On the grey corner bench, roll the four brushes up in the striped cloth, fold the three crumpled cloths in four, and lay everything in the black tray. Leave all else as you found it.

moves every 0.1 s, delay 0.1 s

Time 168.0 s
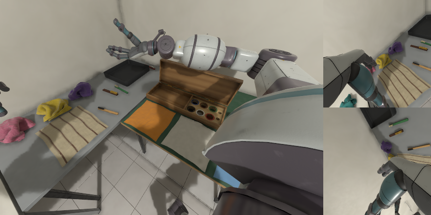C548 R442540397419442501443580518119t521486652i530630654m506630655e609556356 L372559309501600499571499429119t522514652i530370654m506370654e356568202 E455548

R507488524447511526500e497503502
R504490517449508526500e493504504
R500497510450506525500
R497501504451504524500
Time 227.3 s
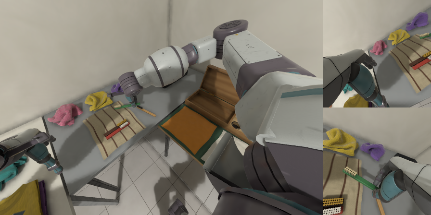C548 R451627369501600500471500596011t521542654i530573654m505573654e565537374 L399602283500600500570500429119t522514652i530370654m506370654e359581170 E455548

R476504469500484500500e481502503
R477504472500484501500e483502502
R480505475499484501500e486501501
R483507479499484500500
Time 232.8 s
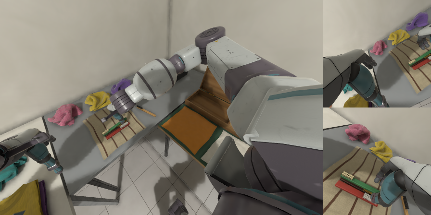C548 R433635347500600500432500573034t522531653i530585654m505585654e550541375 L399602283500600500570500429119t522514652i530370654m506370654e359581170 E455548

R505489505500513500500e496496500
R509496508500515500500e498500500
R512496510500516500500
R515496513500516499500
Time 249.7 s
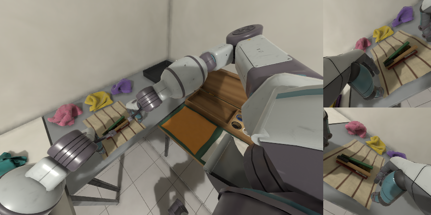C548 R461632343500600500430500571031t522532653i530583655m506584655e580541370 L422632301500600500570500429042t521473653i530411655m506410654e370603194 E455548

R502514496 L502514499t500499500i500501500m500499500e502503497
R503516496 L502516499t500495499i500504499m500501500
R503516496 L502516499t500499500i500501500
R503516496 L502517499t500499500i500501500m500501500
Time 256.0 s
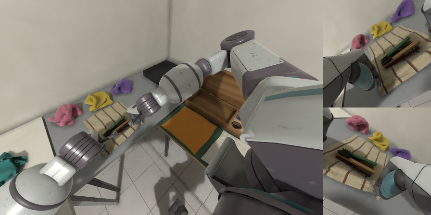C548 R460640344502600499429502571000t519547654i526562654m506562655e577545371 L420640304501600498571498429000t519450654i529438655m506440654e372607194 E455548

R493493507496500496500e492492502 L494493507496500496500t502494498i500503498m500499500
R493494507496500497500e493492502 L494494507497500496500t502494499
R494494506497500497500 L493494506497500497500t502496499i500502499e496493506
R495496505498500498500 L495496504498500498500t501497499
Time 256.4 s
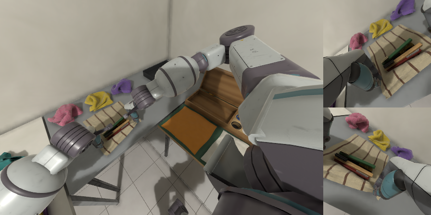C548 R457637347508599492430511571000t519547654i526562654m506562655e574540372 L417636307508599492570489430000t520448653i530435655m506436654e371604197 E455548

R496497504499500498500 L496497504499500499500t501498499i500502500
R499500502499500499500 L498500502499500499500
Li500502499
hold
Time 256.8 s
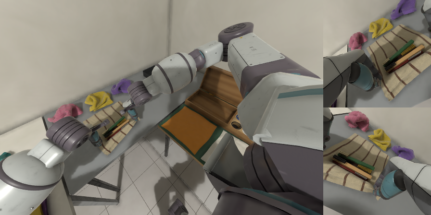C548 R456636348510599491430513570000t519547654i526562654m506562655e572539372 L416636308509599490570486430000t520449653i530435655m506436654e370603199 E455548

Lt501497499
hold
hold
L502501499501500501500t501503500i500497500m500495500
L505502497t501514501i500486501m500486502
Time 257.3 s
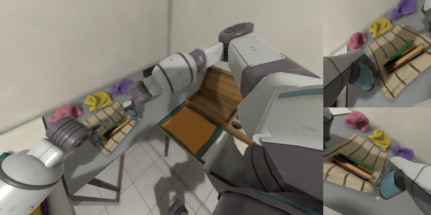C548 R456636348509599491430513570000t519547654i526562654m506562655e573540372 L416636308509599490570487430000t520449653i531434655m506435654e370603198 E455548

L508504496502500502500t501522501i500481501m500482501
L509505496503500503500t500518500i499483500m500485500
L509506496504500503500t500509499i499491499m500490499
L508506496504501503500t500503500
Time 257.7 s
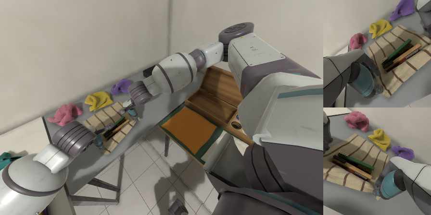C548 R456636348509599491430513570000t519547654i526562654m506562655e572540372 L419637307506600494570491430033t521469653i530415655m506417655e371605198 E455548

L506507497503501503500m500498500
L505508498502500502500
L504508499502500501500
R500500500 L503509499501500501500
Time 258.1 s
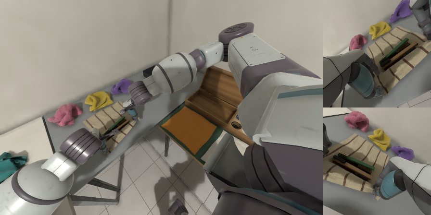C548 R456636348509599491430513570000t519547654i526562654m506562655e573540372 L421640306502600498570497429037t521471654i530414654m506414654e372607196 E455548

L502510499501500501500e501502498
L502510500501500501500e501502498
L501509500501500501500e501502497
L501508500
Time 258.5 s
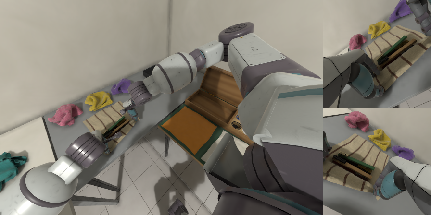C548 R456636348509599491430513570000t519547654i526562654m506562655e573540372 L422644306501600499570499429037t521471654i530414654m506414655e373608194 E455548

L501507499
L501505499
L500503500
hold
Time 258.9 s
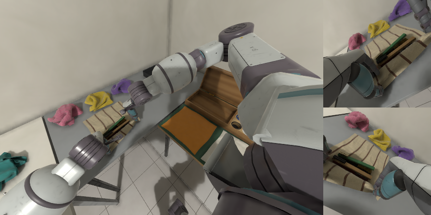C548 R456636348509599491430513570000t519547654i526562654m506562655e572540372 L422647305500600500570500429037t521471654i530414654m506414654e374609193 E455548

hold
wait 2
L500502500
L500503500
L500503500
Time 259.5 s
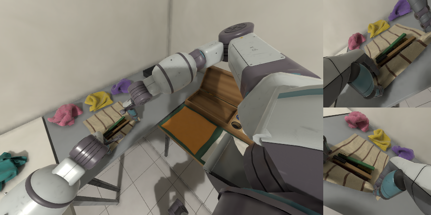C548 R456636348509599491430513570000t519547654i526562654m506562655e572539372 L422647306500600500570499429037t521471654i530414654m506414655e374610193 E455548

L500503500
L500503500
L500503500
L500503500
hold
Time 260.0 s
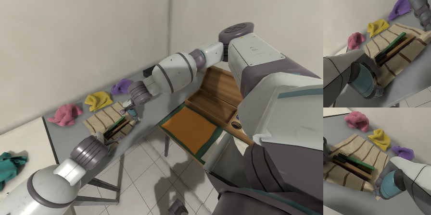C548 R456636348509599491430513570000t519547654i526562654m506562655e572540373 L422648306501600500570499429037t521470653i530414654m506414654e374610193 E455548

L499503500t501500500
L499503500501500501500
hold
Lt501499499
hold
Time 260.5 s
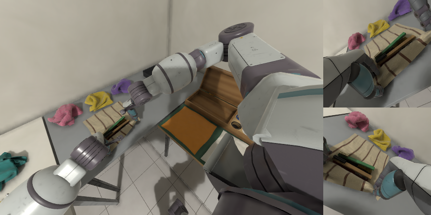C548 R456636348509599491430513570000t519547654i526562654m506562655e572540373 L422648306500600500570500429037t521471653i530414654m506414654e374610193 E455548

Lt500496500i500503500m500504500
L499503501i500504500m500505500
Li500504500m500505500
L498503501t500495500i500504500m500505500
L498503502t500494500i500504500m500505500
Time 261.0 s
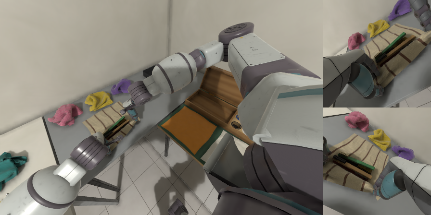C548 R456636348509599491430513570000t519547654i526562654m506562655e572540373 L422648306500600500570500429031t521470653i530418654m506419654e374610193 E455548

L498503502i500504500m500505500
Lt501494500i500504500m500505500
L498503501t501493500i500504500m500505500
L498503502t501493499i500504500m500505500
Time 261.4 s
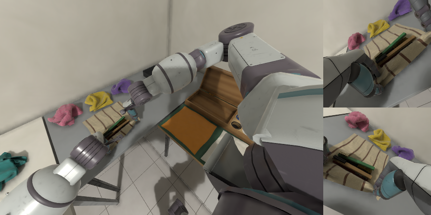C548 R456636348509599491430513570000t519547654i526562654m506562655e572540373 L422648306500600500570500429021t521466654i530423654m506425655e374610193 E455548

L498503502t500493499i500505500m500505500
Lt500493500i500505500m500505500
L498503501i500505500m500505500
L498503501t500494500i500505500m500505500
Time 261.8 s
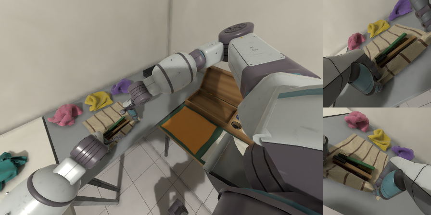C548 R456636348509599491430513570000t519547654i526562654m506562655e572540373 L421648307500600500570500429009t521459654i530429655m506432655e374610193 E455548

L498503501t500492499i500505500m500506500
L498503501t500492499i500506500m500506500
Lt501493500i500506500
Lt500493500i500506499
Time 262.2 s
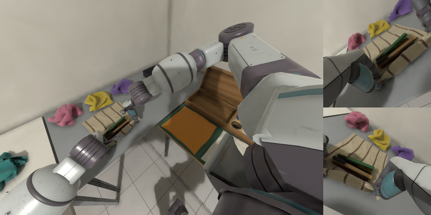C548 R456636348509599491430513570000t519547654i526562654m506562655e572540372 L421648307500600500570500429000t521454654i530434655m506438655e374610193 E455548

L500503500t501492498i500506498m500503499
Lt502483494i499513495m501506497
Lt503474490i499519493m501508495
Lt503471489i499520492m501509495
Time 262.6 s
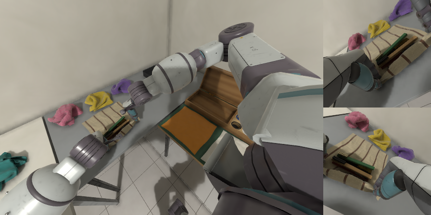C548 R456636348509599491430513570000t519547654i526562654m506562655e572540373 L421648307500600500570500429000t521453654i530435655m506439655e374610193 E455548

hold
Lt503472489
Li495516493
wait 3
L499500500
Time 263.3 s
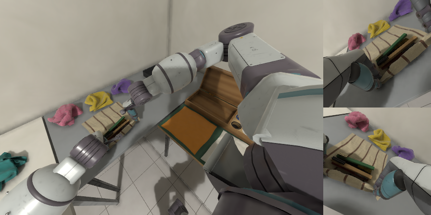C548 R456636348509599491430513570000t519547654i526562654m506562655e572540372 L421648307500600501570500429000t520452654i532437655m505440655e374610193 E455548

L499497500
L499493500
L499490501499500500500
L498489501
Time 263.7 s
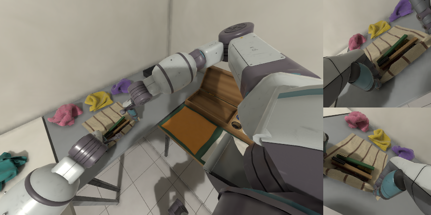C548 R456636348509599491430513570000t519547654i526562654m506562655e573540372 L421646307500600500570500429000t520452654i532437655m505440655e374610193 E455548

L498490501
L497490502498500498500
L496490503497500496500
L494491504496500496500
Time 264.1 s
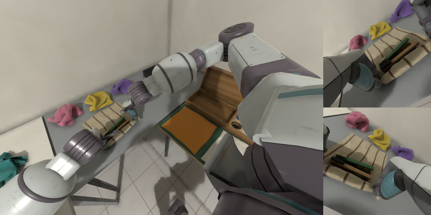C548 R456636348509599491430513570000t519547654i526562654m506562655e573540372 L420642308502600498570497429000t520452654i532437655m505440655e373608195 E455548

L494491504495500496500
L494492504496500496500e496492507
L495493504497500496500e496493505
L495495503498500497500
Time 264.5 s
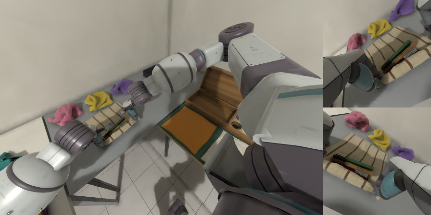C548 R456636348509599491430513570000t519547654i526562654m506562655e572540372 L417638309507599492570489429000t520452654i532437655m505440655e372606198 E455548

L497497502498500498500
hold
hold
hold
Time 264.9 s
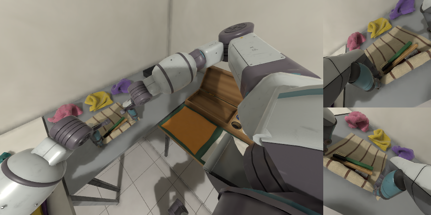C548 R456636348509599491430513570000t519547654i526562654m506562655e573539372 L417637310510599490570486430000t520452654i532437655m505440655e371604199 E455548

hold
R498499502499500499500 L498499501499500499500
R496497504498500498500 L495497503498500498500
R493496507497500497500 L492496506497500497500
R492496509496500496500 L491495507496500496500
